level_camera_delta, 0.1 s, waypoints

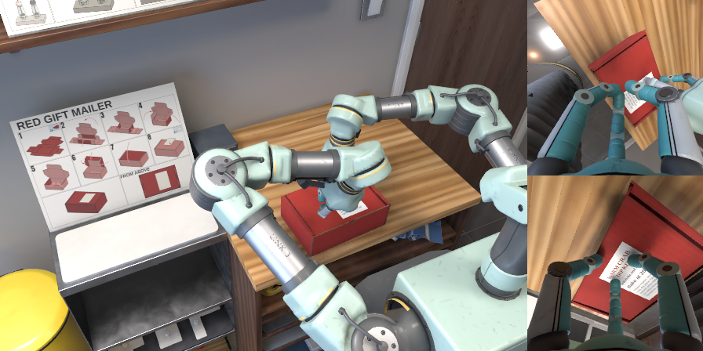R 177 886 892, -3 100 5, 45 6 -89, 42, tips 0 -29 147, 25 15 146, -25 15 146. L 142 818 746, -19 91 37, -41 -41 81, 9, tips 0 25 147, 6 4 144, -4 4 142. Base. Camera 981, -1 69 72, 100 1 0

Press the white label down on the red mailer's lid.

R500512500500500500502t500500500i500500501m499500501 L442470482489500494510t500500500i482502489m515502491 B500499501
